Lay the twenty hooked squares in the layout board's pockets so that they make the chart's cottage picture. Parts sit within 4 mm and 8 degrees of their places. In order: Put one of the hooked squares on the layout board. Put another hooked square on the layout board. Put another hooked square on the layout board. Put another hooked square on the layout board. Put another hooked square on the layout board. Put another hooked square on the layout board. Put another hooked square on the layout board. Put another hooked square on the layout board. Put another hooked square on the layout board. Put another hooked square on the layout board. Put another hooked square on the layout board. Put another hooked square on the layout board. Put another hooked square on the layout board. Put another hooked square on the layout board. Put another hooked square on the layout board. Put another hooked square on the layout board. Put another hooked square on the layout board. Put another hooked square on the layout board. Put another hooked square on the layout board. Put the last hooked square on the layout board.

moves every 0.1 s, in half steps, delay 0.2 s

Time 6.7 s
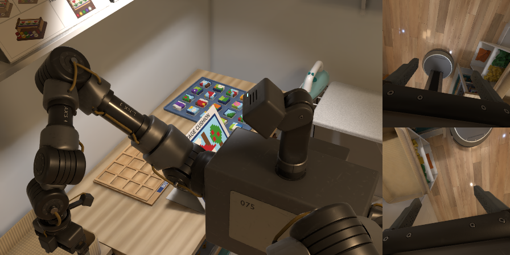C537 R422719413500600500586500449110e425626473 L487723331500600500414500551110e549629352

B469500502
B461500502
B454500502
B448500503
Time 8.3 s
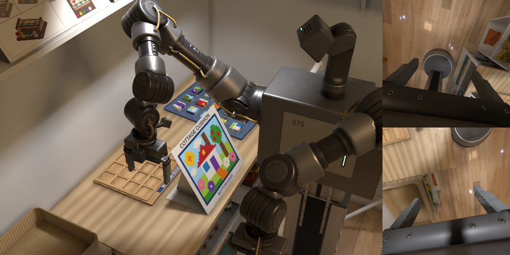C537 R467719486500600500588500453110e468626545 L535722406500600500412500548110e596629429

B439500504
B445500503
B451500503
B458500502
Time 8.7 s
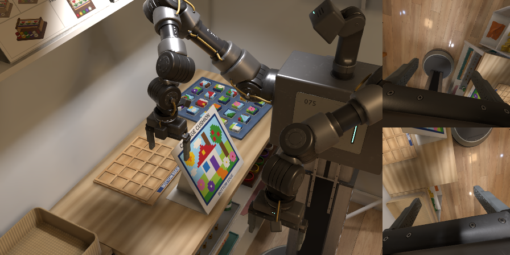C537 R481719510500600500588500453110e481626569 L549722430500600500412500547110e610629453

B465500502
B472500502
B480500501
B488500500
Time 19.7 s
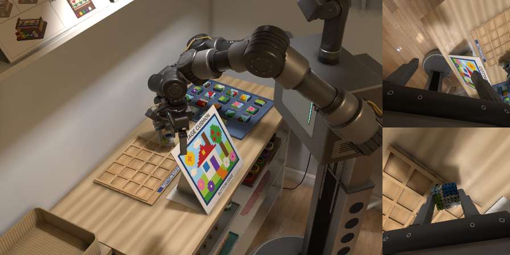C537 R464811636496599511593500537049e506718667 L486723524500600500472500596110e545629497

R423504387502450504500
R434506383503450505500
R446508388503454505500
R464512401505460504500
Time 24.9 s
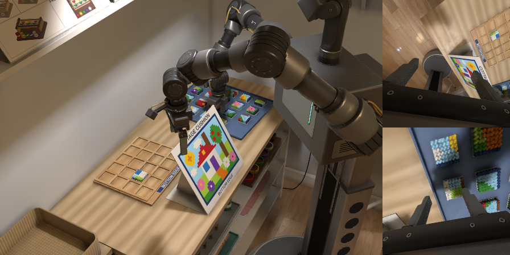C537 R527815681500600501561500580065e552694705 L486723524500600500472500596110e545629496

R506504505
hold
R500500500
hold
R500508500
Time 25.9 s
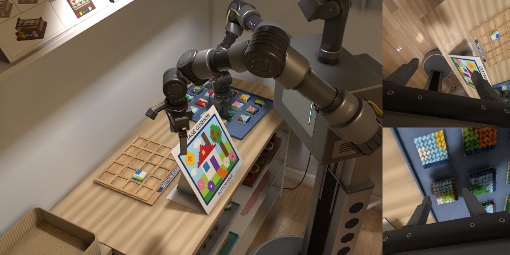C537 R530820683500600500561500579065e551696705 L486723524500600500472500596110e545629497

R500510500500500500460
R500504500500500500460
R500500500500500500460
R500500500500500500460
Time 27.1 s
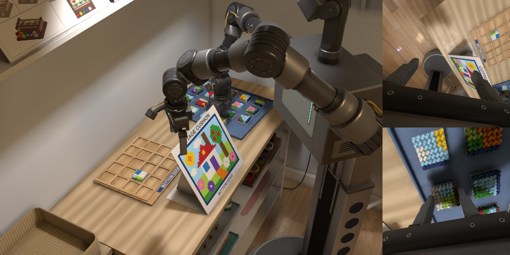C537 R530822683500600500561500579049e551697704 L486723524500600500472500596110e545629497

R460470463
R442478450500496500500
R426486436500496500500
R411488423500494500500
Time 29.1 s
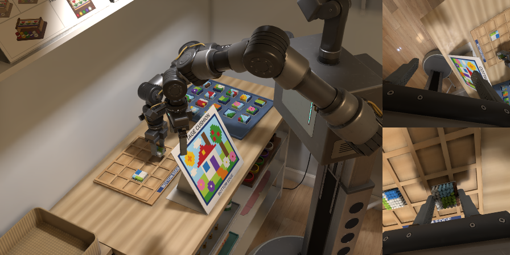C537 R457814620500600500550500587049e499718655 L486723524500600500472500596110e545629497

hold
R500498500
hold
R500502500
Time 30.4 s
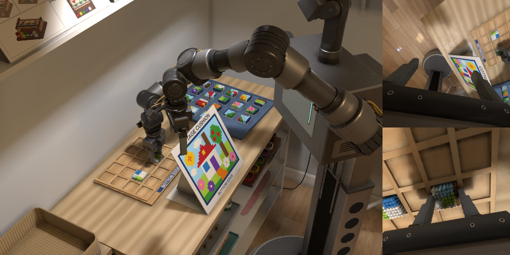C537 R455822618500600500549500587051e498723649 L486723524500600500472500596110e545629497

R500498500
R500492500
R500484500
R501468498
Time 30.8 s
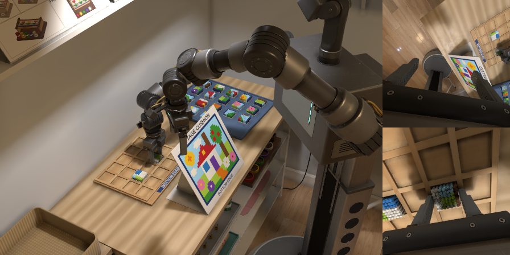C537 R455823618500600500549500587053e498723649 L486723524500600500472500596110e545629497

R503456503
R511458518
R521470540500500500512
R536482563502500501500
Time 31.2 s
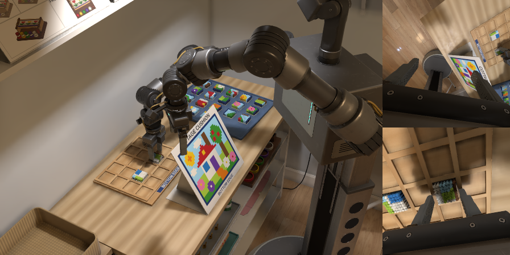C537 R455816618499600500549500587053e498721651 L486723524500600500472500596110e545629497

R546486582
R557490602502502501500
R563490614500502503500
R566492620502502504500
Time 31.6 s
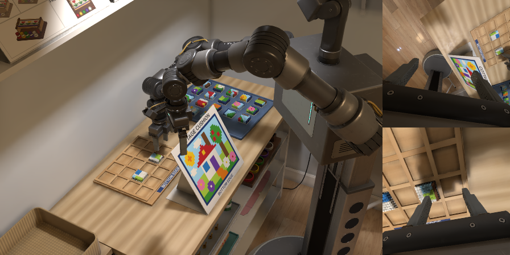C537 R463812634498600501549500587065e506716668 L486723524500600500472500596110e545629496

R567494621502500504500
R569496622503500503500
R567496621503500503500
R567496621502502504500
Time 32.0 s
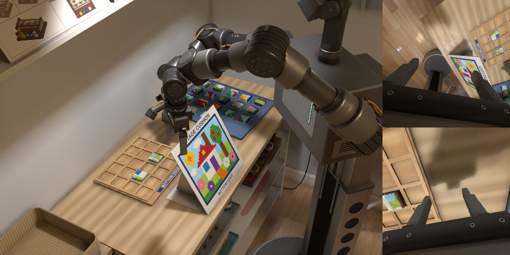C537 R474811654495600502550500587065e518712682 L486723524500600500472500596110e545629496

R567496621502502504500
R569498622
R567498621502500504500
R567500621502500504500
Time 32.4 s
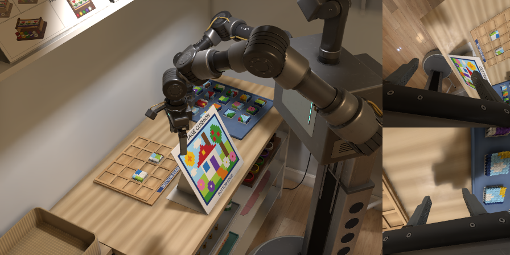C537 R488811678493600504550500586065e534705696 L486723524500600500472500596110e545629496

R567500621502502504500
R566500620502502504500
R566500620502502504500
R567502621503500505500
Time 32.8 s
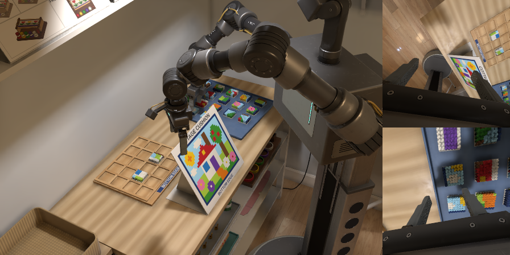C537 R500811701491599505551500586065e547697703 L486723524500600500472500596110e545629496

R567504621
R567506621503500503500
R566506620503502503500
R564508616503502505500
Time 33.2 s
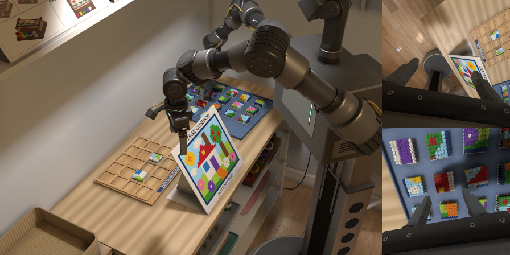C537 R513812725489599506551500586065e555691706 L486723524500600500472500596110e545629496

R561510607
R551512591502502504500
R541512575503500503500
R530514554503500503500
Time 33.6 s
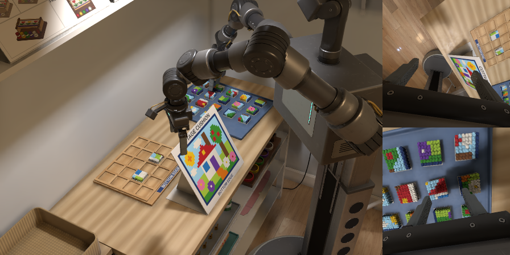C537 R526813747486599508552501585065e555693706 L486723524500600500472500596110e545629496

R520514535
R510510516
R505504507
hold
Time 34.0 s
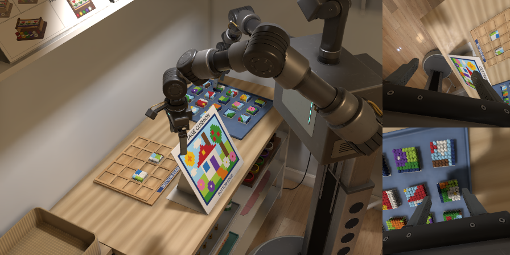C537 R531816757485599509552500585065e553701705 L486723524500600500472500596110e545629496

hold
hold
R500514500
R499528502
R500536500
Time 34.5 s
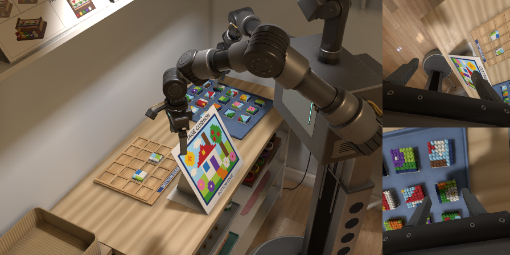C537 R531817757485598509552500585065e553703705 L486723524500600500472500596110e545629497

R500528503
R500520500
R501514498500502500460
R501506498500502500460
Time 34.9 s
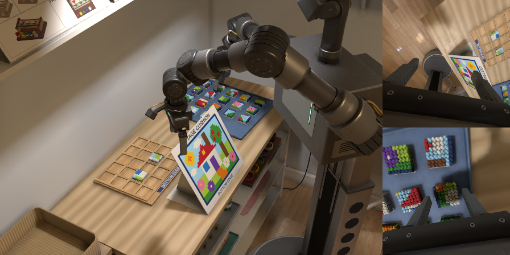C537 R531822758485598509552500585065e552711703 L486723524500600500472500596110e545629497

R501502498500500500460
R500500500500500500460
R500498500500500500490
R500492500500500500490
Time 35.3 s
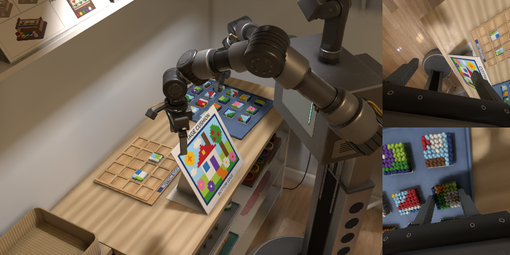C537 R531824757485598509553500585049e552713702 L486723524500600500472500596110e545629497

R500484500500500500490
R500468500
R498456496
R490456484501494498500
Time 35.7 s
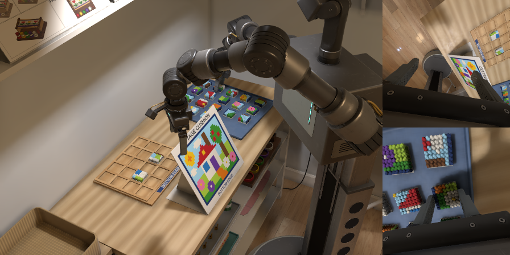C537 R531823758485598509553500585049e552712703 L486723524500600500472500596110e545629497

R481468460501488498500
R467478434500478497500
R457484415498472496500
R447488396498466496500
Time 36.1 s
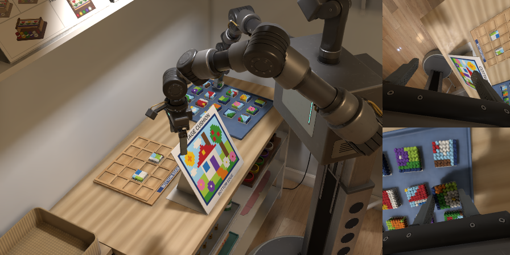C537 R529816754485598509550500587049e553699705 L486723524500600500472500596110e545629497

R442488384498462496500
R438490376498460496500
R438492373498460496500
R441496373498460496500
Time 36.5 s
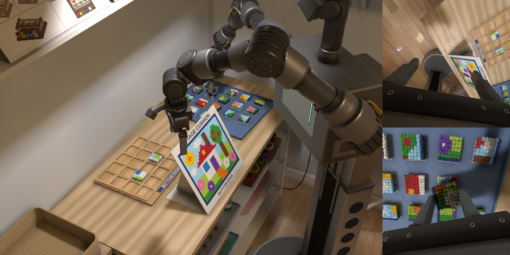C537 R520813736486599506530499595049e556691706 L486723524500600500472500596110e545629497

R441496373498460496500
R442496371498460499500
R444498372498460499500
R446498372498460499500
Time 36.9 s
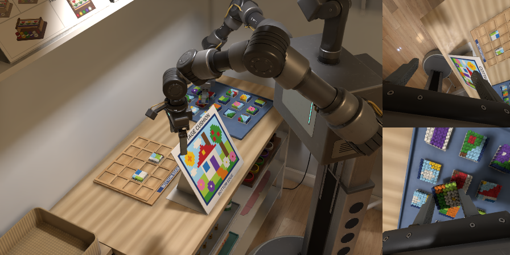C537 R508811711487599501503499600049e554692706 L486723524500600500472500596110e545629497

R445500371498458499500
R445500371498458499500
R446500369498460499500
R446500369497462500500
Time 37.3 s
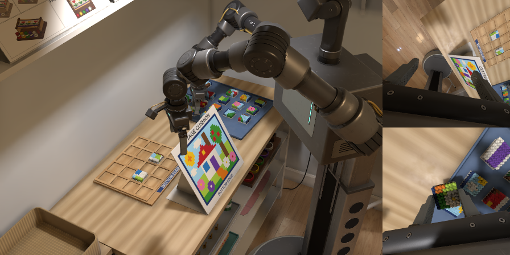C537 R497811687488599497476500597049e547698703 L486723524500600500472500596110e545629497

R447502368497460500500
R451502370499460502500
R452502369499460502500e423538442
R452504369497460503500e423538434
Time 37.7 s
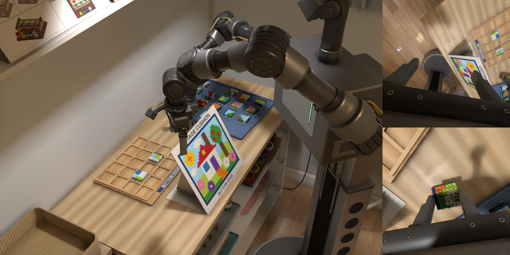C537 R487811661489599493451501587049e535707696 L486723524500600500472500596110e545629497

R452506369497460503500e424538426
R456508373497462503500
R460508381497464503500
R467508400497470503500
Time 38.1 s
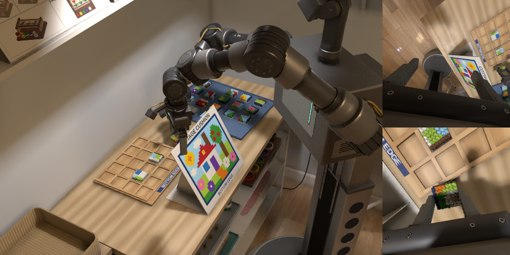C537 R477812636490599489429501570049e521715684 L486723524500600500472500596110e545629497

R474510417497476503500
R481512439500482503500
R487512457500488503500
R494508479
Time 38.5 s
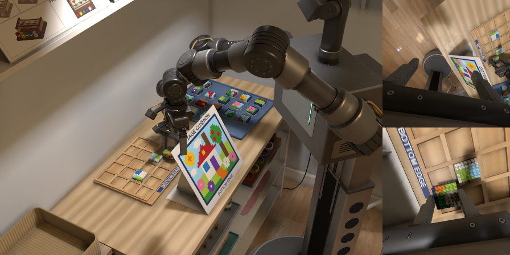C537 R471814616492599485416501554049e510721671 L486723524500600500472500596110e545629497

R499504492500498500500
R501500498
hold
hold
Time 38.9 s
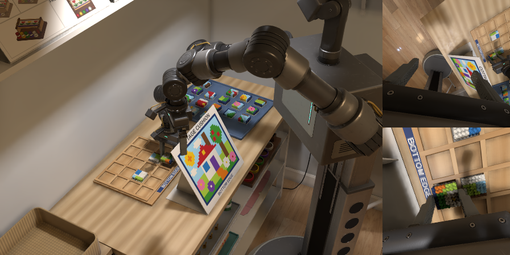C537 R469816610491599485413500549049e507723666 L486723524500600500472500596110e545629497

R500514503
R502528504
R502532504
R500524503
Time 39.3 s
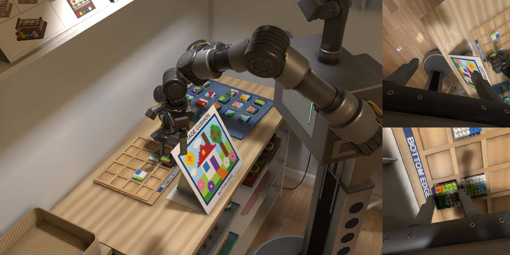C537 R469817610492599485413500549049e507723666 L486723524500600500472500596110e545629497

R499516502
R501512498500500500510
R501506498500500500504
hold
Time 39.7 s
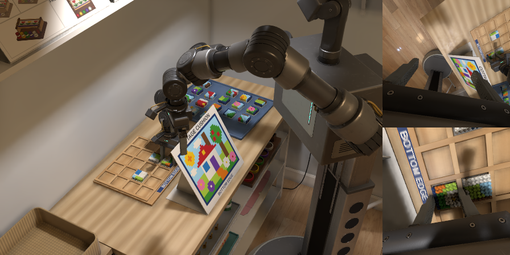C537 R469822611492599485413500549049e508725665 L486723524500600500472500596110e545629497

hold
hold
R500492500
R500482500
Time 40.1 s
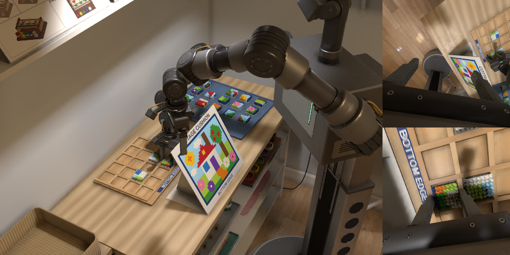C537 R469822610492599485413500549053e508726664 L486723524500600500472500596110e545629497

R500466500
R500458503
R500462521
R502472544501500498512
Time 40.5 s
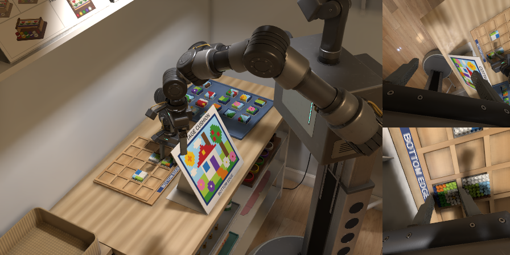C537 R469818610491599485413500549053e508724665 L486723524500600500472500596110e545629497

R517482572501502498500
R534486590501502498500
R555490605503504497500
R568490614503504497500
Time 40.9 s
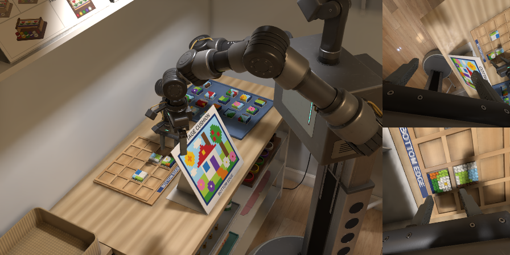C537 R470813620492599486413500550063e510720671 L486723524500600500472500596110e545629497

R580494616504506495500
R585494616
R591496609503504497500
R593496609504504498500
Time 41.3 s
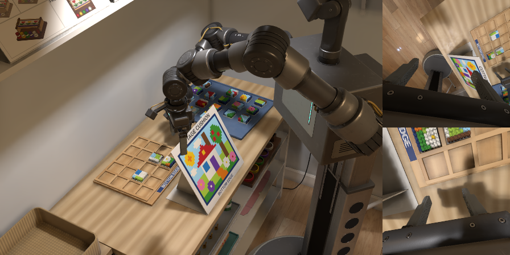C537 R484811642494599488415501552065e523713687 L486723524500600500472500596110e545629497

R597498605505506497500
R600498602
R602500599503504497500
R604500597503504497500
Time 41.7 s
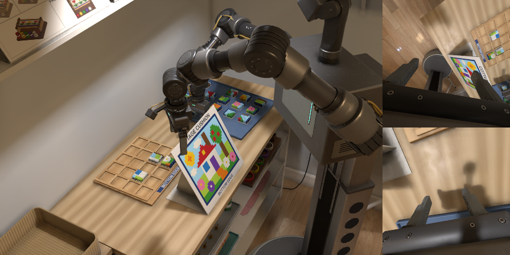C537 R502811663495599491417500555065e540704699 L486723524500600500472500596110e545629496

R606500594504506495500
R611500592504506495500e560446520
R612502588504504498500
R611502585503504500500
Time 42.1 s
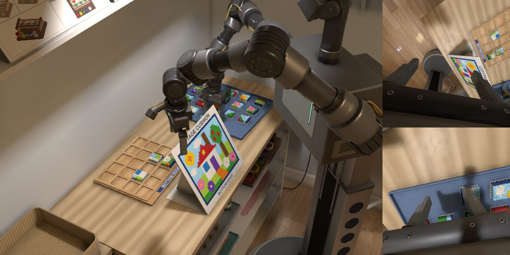C537 R522811682497600494418501558065e553692705 L486723524500600500472500596110e545629496

R616504586504504498500
R617504582503504497500
R617506579503504497500
R618506575504504498500
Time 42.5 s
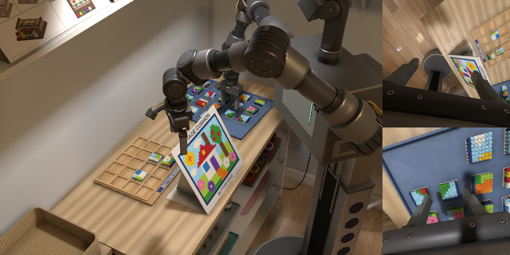C537 R544812698498600496420500560065e562683707 L486723524500600500472500596110e545629496

R616508571504504498500
R608510564504504498500
R595510552e477534499
R578512541503502500500e473544498
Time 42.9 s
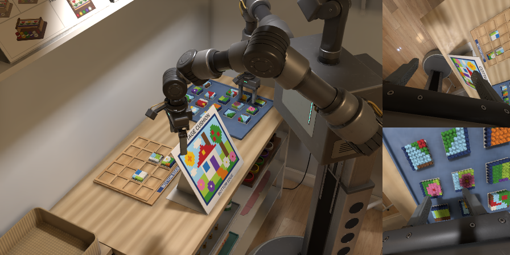C537 R569814714499600499422500562065e564681708 L486723524500600500472500596110e545629496

R557514528501502498500e474544496
R537516518e483540498
R521510510e489526501
hold
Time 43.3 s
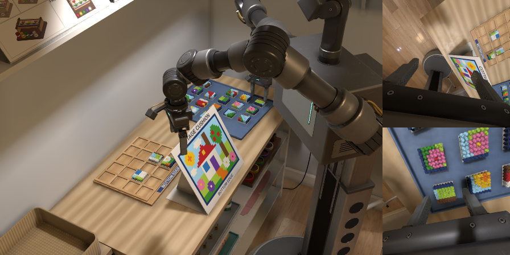C537 R581816720500600499422501563065e560688707 L486723524500600500472500596110e545629496

hold
hold
hold
R498514499502502501500
R497528497
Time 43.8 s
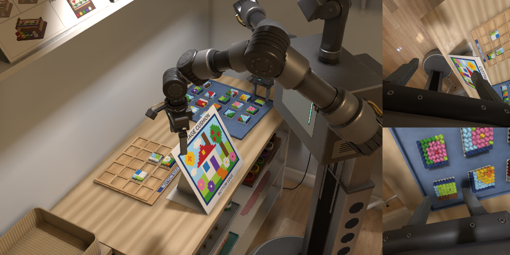C537 R583817721500600499423500563065e559691707 L486723524500600500472500596110e545629497

R498536496
R498530499
R501522498
R502514501501500498460
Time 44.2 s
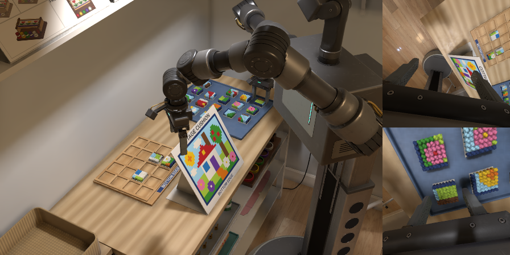C537 R582821721500600500423500564065e558696707 L486723524500600500472500596110e545629497

R501506498501500498460
R500502500500500500460
R500500500500500500460
R500498500500500500490
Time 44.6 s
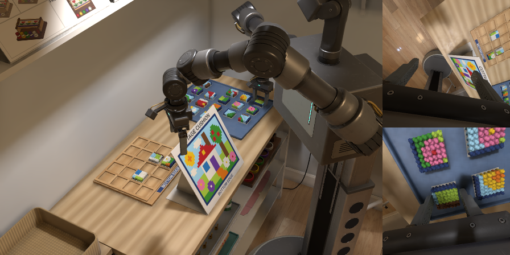C537 R582825721500600500423500564050e557699706 L486723524500600500472500596110e545629497

R500492500500500500490
R500484500500500500490
R500468500
R498456496500502500500
